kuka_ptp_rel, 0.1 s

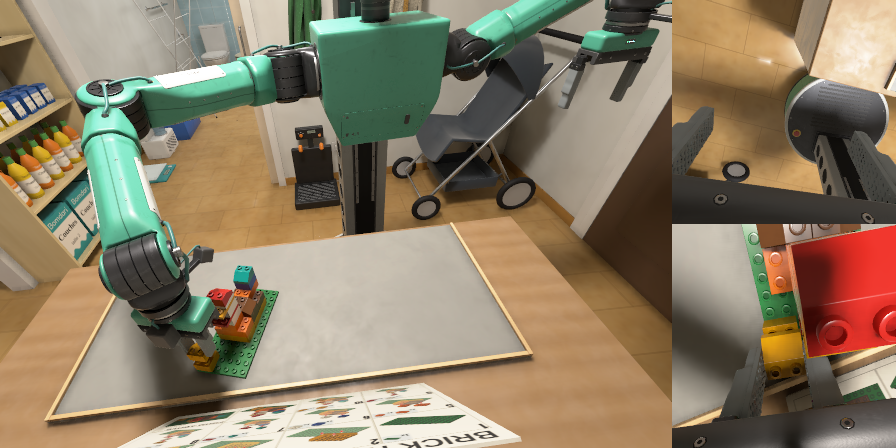R joints 99 59 -114 81 -83 74 -140, 640 -474 72, 1 1 -100, 34 94 1, 30. L joints -6 116 25 126 -59 88 -138, 398 369 320, 0 0 -100, 0 -100 0, 110. Torso joints 611. Base. Camera 954 -251 567, -76 9 -65, 17 98 -7

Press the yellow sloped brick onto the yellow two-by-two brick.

R: PTP_REL {A1 0.02, A2 -0.13, A3 -0.08, A4 -0.08, A5 -0.04, A6 0.22, A7 -0.05}
R: GRIP(18.3)
L: PTP_REL {A1 -0.05, A2 0.02, A3 0.01, A4 -0.03, A5 0.00, A6 -0.02, A7 -0.02}
